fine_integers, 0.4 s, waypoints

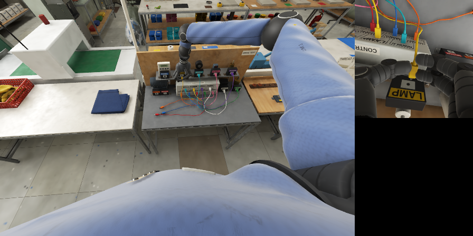R 906 -99 203, 13 2 -99, -15 99 0, 6, tips 0 -15 158, 15 11 160, -15 14 160. Base. Camera 127 -9 876, 52 -3 -85, -6 -100 0
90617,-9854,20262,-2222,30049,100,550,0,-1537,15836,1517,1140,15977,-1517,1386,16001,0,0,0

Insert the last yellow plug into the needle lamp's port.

92324,-10028,19747,-2053,30065,90,0,0,-64,14921,1517,40,15349,-1517,88,15319,-1,1,2
